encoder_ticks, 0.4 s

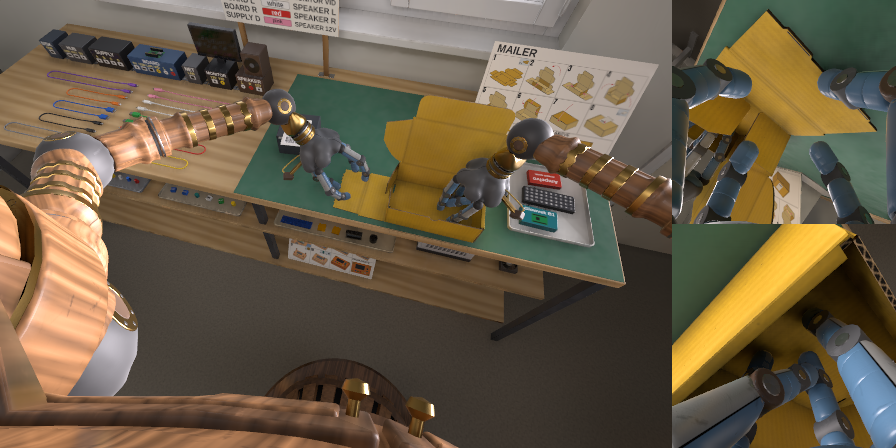R joints 48 72 -102 97 79 -71 -40, 675 -170 793, 0 22 -98, -1 98 22, 0, tips 0 27 161, 32 5 189, -1 35 190, -32 3 190. L joints 55 68 -102 92 103 -57 -63, 678 136 811, -1 -65 -76, 0 76 -65, 81, tips 0 51 179, 50 0 179, 0 -49 179, -50 0 179. Torso joints 314. Base. Camera 98 19 1543, 50 14 -85, 26 -97 0
2596,2871,889,3153,2942,1241,1590,0,0,27,161,32,5,189,-1,35,190,-32,3,190,2675,2818,893,3093,3220,1403,1328,81,0,51,179,50,0,179,0,-49,179,-50,0,179,314,0,0,2048

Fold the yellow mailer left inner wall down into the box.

2591,2864,883,3142,2939,1245,1587,0,0,28,160,32,4,190,-1,33,190,-41,1,191,2670,2818,894,3097,3229,1410,1328,83,0,54,179,49,0,179,0,-49,179,-50,0,179,313,0,0,2048
